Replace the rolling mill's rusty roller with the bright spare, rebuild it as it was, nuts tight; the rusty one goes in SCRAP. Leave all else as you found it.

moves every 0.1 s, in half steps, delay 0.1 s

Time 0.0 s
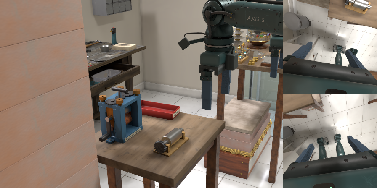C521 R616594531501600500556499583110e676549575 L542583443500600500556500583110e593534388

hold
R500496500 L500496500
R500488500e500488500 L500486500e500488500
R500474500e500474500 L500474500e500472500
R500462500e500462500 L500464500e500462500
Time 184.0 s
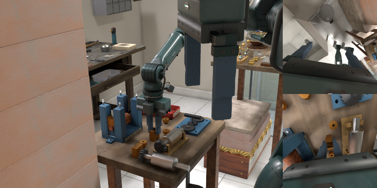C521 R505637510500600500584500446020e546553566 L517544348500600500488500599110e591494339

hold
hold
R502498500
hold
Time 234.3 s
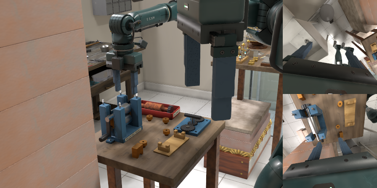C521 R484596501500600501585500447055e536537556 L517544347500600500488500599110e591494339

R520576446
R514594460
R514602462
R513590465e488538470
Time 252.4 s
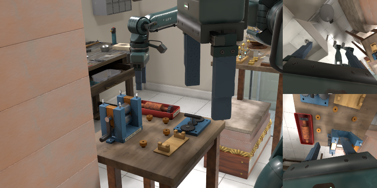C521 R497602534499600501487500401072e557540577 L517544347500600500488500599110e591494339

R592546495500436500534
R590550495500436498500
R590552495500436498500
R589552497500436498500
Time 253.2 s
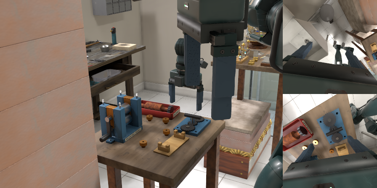C521 R535622532500600500572500431110e580543587 L517544348500600500488500599110e591494339

R529526498500476498500
hold
R500500500498500500500
hold
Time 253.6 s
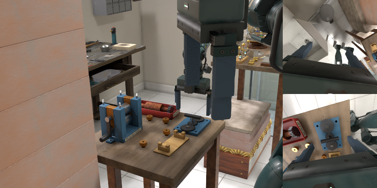C521 R542628531500600500585500447110e582544587 L517544348500600500488500599110e591494339

hold
hold
R500520500
R500540500
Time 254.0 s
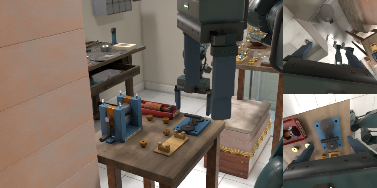C521 R542628531500600499584500446110e583544588 L517544348500600500488500599110e591494339

R500548502
R500548500e471508492
R500544500502500500500
R498536502
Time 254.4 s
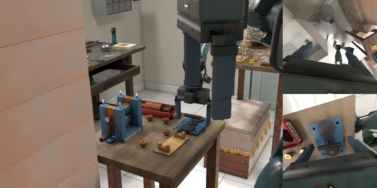C521 R542639531500600500584500446110e578546586 L517544348500600500488500599110e591494339

R502524500
hold
hold
hold
R498500500500500500460
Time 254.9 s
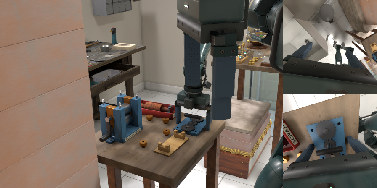C521 R542643531500600500584500446110e575547585 L517544348500600500488500599110e591494339

R498500500500500500460
R500500500500500500460
R500500500500500500460
R500500500500500500460
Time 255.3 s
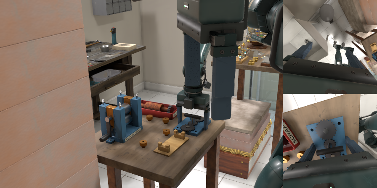C521 R542643531500600500584500446094e575547585 L517544348500600500488500599110e591494339

R500500500500500500490
R500484500500500500490
R498458500500500500490
R480430495
R461406492
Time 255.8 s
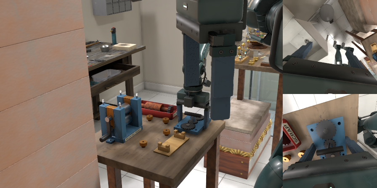C521 R542640531500600500584500446094e577546586 L517544348500600500488500599110e591494339

R441406492
R425416489
R417424488
R415424488498500502500
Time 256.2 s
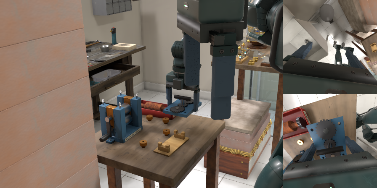C521 R530622530501600500584500446094e575543585 L517544348500600500488500599110e591494339

R417426488
R415432490
R411440489e438484469
R405446486e435478458
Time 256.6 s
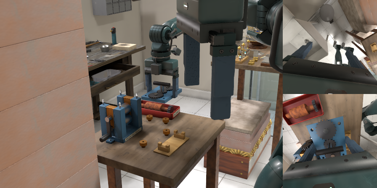C521 R511607528501600500584499446094e564542581 L517544348500600500488500599110e591494339

R401452488
R401458488
R405472488
R417494488
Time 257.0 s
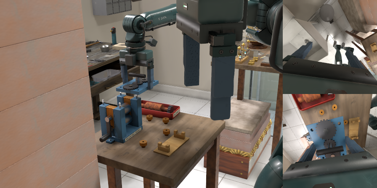C521 R489598525501600500584499447094e549538571 L517544348500600500488500599110e591494339

R445518492
R474534498
R494530501
R502512502
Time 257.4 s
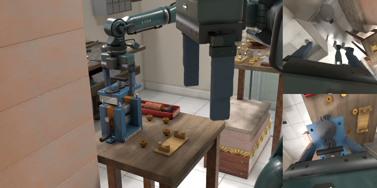C521 R476602523500600500585500447094e540540562 L517544348500600500488500599110e591494339

hold
hold
hold
hold
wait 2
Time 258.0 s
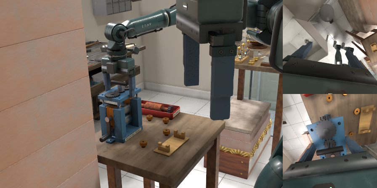C521 R476605524500600500584500446094e540541562 L517544348500600500488500599110e591494339

R502490498
hold
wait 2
R500492498502500500500
R500496498
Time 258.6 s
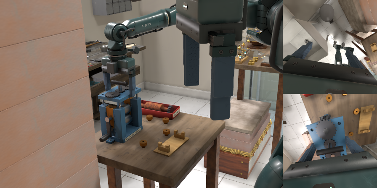C521 R476605523500600500584500446094e540541562 L517544348500600500488500599110e591494339

R500502498
R502506498
R502506498
R502504498
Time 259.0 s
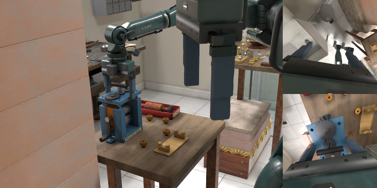C521 R476607523500600501584500446094e540542562 L517544348500600500488500599110e591494339

R500500498
hold
R502492498
R504492501
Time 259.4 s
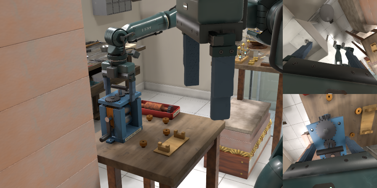C521 R476609523500600501584500446094e540543561 L517544348500600500488500599110e591494339

R502494502
hold
R498494500
R498494498
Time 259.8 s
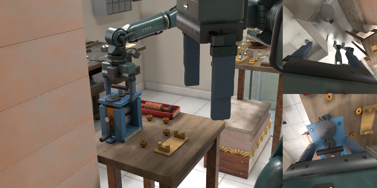C521 R476609523500600500585500447094e540543562 L517544348500600500488500599110e591494339

R501494496
R503492494
R502492498
hold
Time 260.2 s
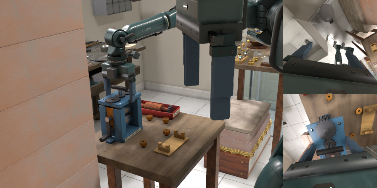C521 R476610523500600501584500446094e540543561 L517544348500600500488500599110e591494339

R502494500
R502496500
hold
hold
hold
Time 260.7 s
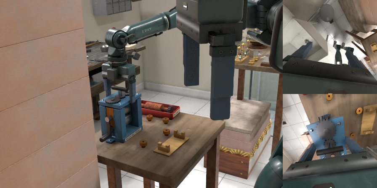C521 R476610523500600500584500446094e540543562 L517544348500600500488500599110e591494339

R500496498
R500502498
hold
hold
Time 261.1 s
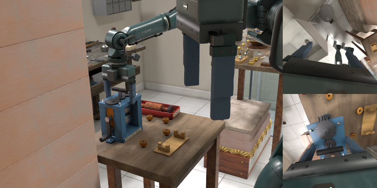C521 R476611523500600501584500446094e540544561 L517544348500600500488500599110e591494339

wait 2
R502502500500500500516
hold
R502502500
hold
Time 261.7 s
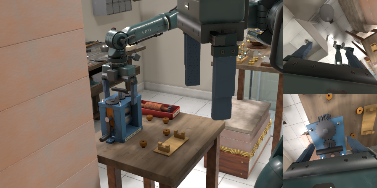C521 R476611523500600500584501446110e540544561 L517544347500600500488500599110e591494339

R502488500
R502460500
R500440500e501472504
R500438500e504468503
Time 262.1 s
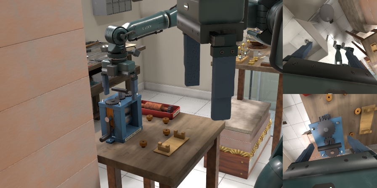C521 R476605523500600500584501446110e540542562 L517544348500600500488500599110e591494339

R500456500
R500480500
hold
hold
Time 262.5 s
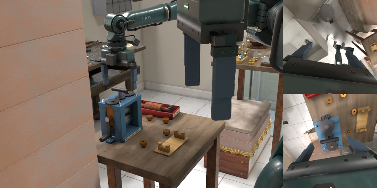C521 R476598523500600501584501446110e540538562 L517544348500600500488500599110e591494339

R500500500
hold
hold
R500502502
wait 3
R515494478500500500460
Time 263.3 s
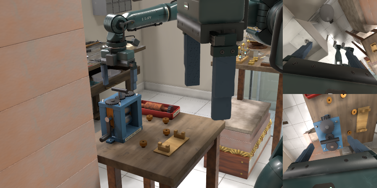C521 R476598523500600501584500446110e540538562 L517544348500600500488500599110e591494339

R531490454500500500460
R543492438500500500460
R551498426498500500460
R555504423498500500460
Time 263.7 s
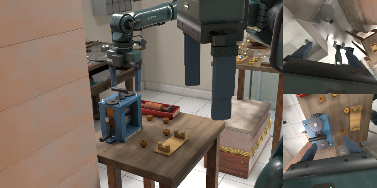C521 R484597513500600501584501446083e540537562 L517544348500600500488500599110e591494339

R553514427500500500460
R541532441
R526552461
R513572482
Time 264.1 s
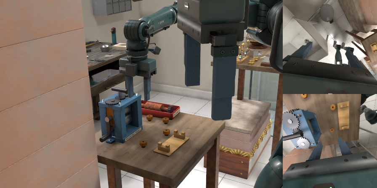C521 R494602498499600501584501446047e538539559 L517544347500600500488500599110e591494339

R505588497
R500596500e493532489
R498594500
R500578502
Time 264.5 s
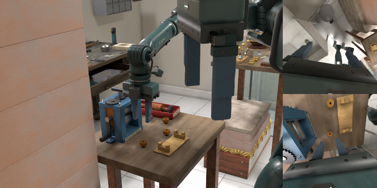C521 R495619497500600500584500446039e537546557 L517544348500600500488500599110e591494339

R500560502
R500534500
R500510500
hold
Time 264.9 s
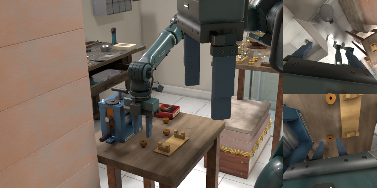C521 R495632497500600500584500447039e536551555 L517544348500600500488500599110e591494339

hold
R500518500
R500536500
R500542500
R500536500
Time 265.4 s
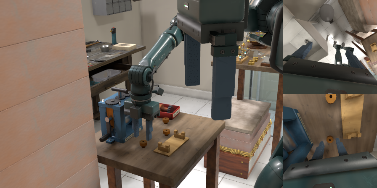C521 R495636497500600500584500446039e536553554 L517544348500600500488500599110e591494339

R500520500
hold
R500500500
hold
hold
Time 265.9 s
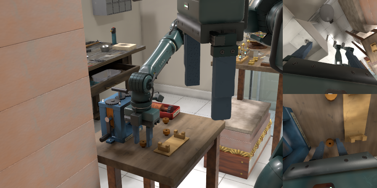C521 R495641497500600500584500446039e535556553 L517544348500600500488500599110e591494339

R500500500500500500462
hold
hold
hold
hold
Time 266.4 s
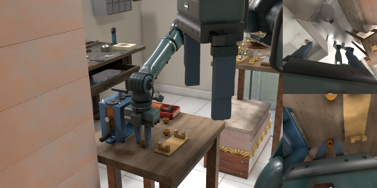C521 R495641497500600500584500446026e535556553 L517544348500600500488500599110e591494339

hold
R500484500
R500456500
R498434500500492500500
R498424500500476498500
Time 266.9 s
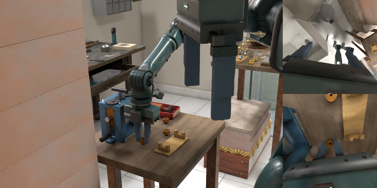C521 R495637497499600500584500446025e536554554 L517544348500600500488500599110e591494339

R495424503500448498500
R489430507500414500500
R482436510500394500500e501464506
R478442513500390500500
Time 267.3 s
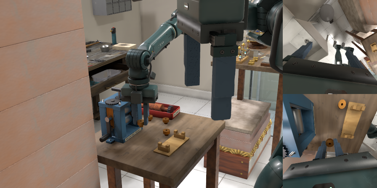C521 R493620498500600500599500484025e537547557 L517544348500600500488500599110e591494339

R473444516500388500500
R471444518502388500500
R469446518502388500500
R467448518500388500500
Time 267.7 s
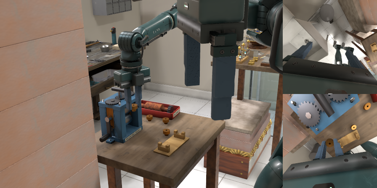C521 R488607501500600500577500564025e537541558 L517544348500600500488500599110e591495339

R460456523500388500500e493482491
R456470526500390500500e493484489
R465496521502396500500
R480526511502404502500
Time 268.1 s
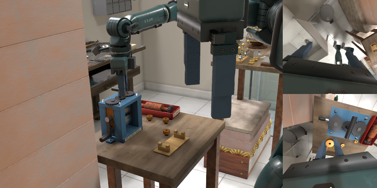C521 R480598505500600499513500599025e536537556 L517543348500600500488500599110e591494339

R493532503500430502500
R498518502500468500500
hold
hold
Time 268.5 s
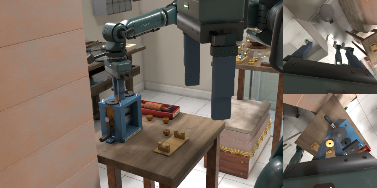C521 R476603508500600500454500589025e535540555 L517544348500600500488500599110e591494339

hold
hold
R502502500
R502504500
R502508500
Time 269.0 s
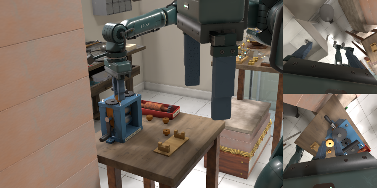C521 R477603508500600500454500589025e535540555 L517544348500600500488500599110e591494339

R500510500
R500510500
R500512500
hold
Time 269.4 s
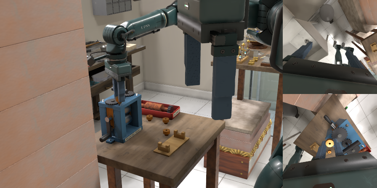C521 R477605508500600500454500589025e535540555 L517544348500600500488500599110e591494339

hold
hold
R500504498500544500500
R500504498500590500500
R500502498500606500500
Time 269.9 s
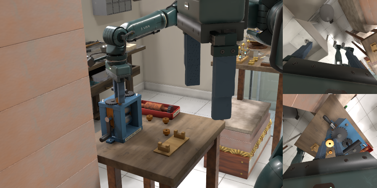C521 R477605508500600500466500594025e535541555 L517544348500600500488500599110e591494339

R500502498500610500500e500498500
R500502498500608500500
R500502498500608500500
R500502498500608500500e498496500
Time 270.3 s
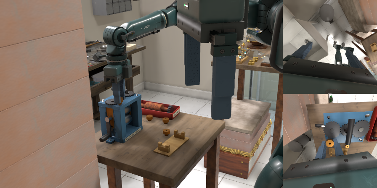C521 R477605508500600500536500593025e535541555 L517544348500600500488500599110e591494339

R500502498500608500500
R500502498498608500500
R500502500498608500500
R502502500500608500500
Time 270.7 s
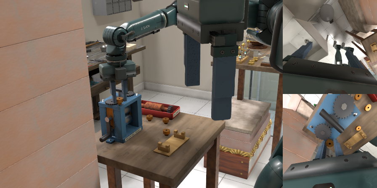C521 R477605508500600500593500536025e535540555 L517544348500600500488500599110e591494339

R502502500500608500500e500498502
R502502498498606500500
R502502498498608500500
R502502498500608500500
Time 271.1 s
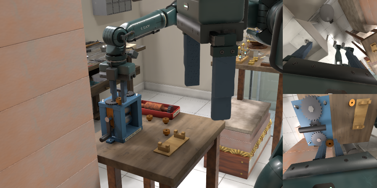C521 R476605508500600500585500447025e535540555 L517544347500600500488500599110e591494339

R502502498500606498500e498496500
R504502499498608498500
R504502499498610500500
R504502499498608498500
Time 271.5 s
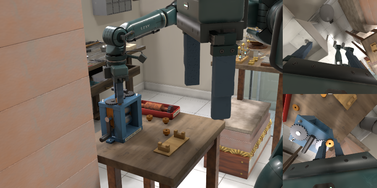C521 R476605508500600500519500402025e535540555 L517544348500600500488500599110e591494339

R504502499498608498500
R505502497498608498500e498494498 Le500500502
R505502497498606498500
R503502496498608500500
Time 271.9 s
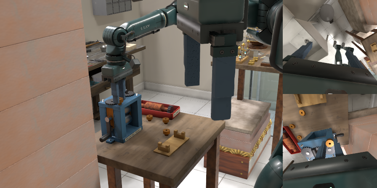C521 R476605508500600500441500420025e535539554 L517544348500600500488500599110e591494339

R503502496498608500500
R503502496498608500500
R503502496498606500500
R503502496498606500500
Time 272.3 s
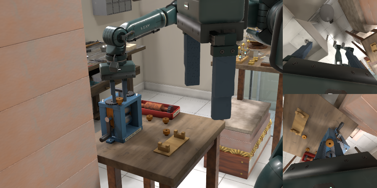C521 R476605508500600501401500490025e535539554 L517544348500600500488500599110e591494339

R503500496498598500500e498494498
R501500496498560500500
R501500496498522500500
hold
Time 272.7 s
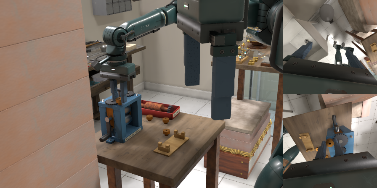C521 R477605508500600501415500553025e534538554 L517544348500600500488500599110e591494339

hold
R501502496498498500510
R501502496498498500508
hold
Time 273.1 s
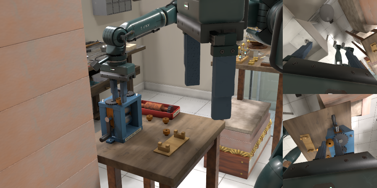C521 R477606508500600500416500555027e534538554 L517544348500600500488500599110e591494339

R500498500
R500498500500492500500
R500498500500454500500
R500500500500414502500
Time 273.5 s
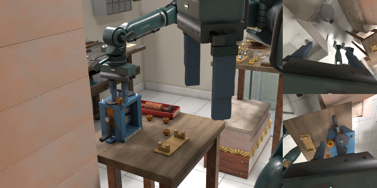C521 R477606507501600500415501552033e534538554 L517544348500600500488500599110e591494339

R500502502500398502500
R500500500500394500500
R498500500500392500500
R498500500500394500500
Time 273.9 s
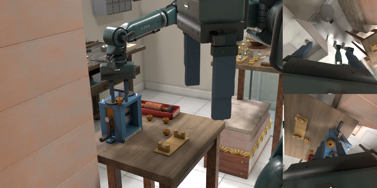C521 R477606508500600500402500482033e535539555 L517544348500600500488500599110e591494339

R500500500502392500500e500498498
R500500500500392502500
R500500500500392502500
R500500502500392500500
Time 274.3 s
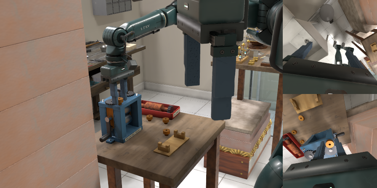C521 R477606507500600500446500416033e535540554 L517544348500600500488500599110e591494339

R500500500500392500500
R498500498500392500500e498498500
R500500500500394500500
R500500500500394500500
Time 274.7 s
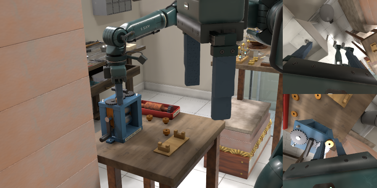C521 R476606507500600500525500403033e534540554 L517544348500600500488500599110e591494339

R500500500500394500500
R498500500500392500500
R500500500500392500500e500496502
R500500500500392500500
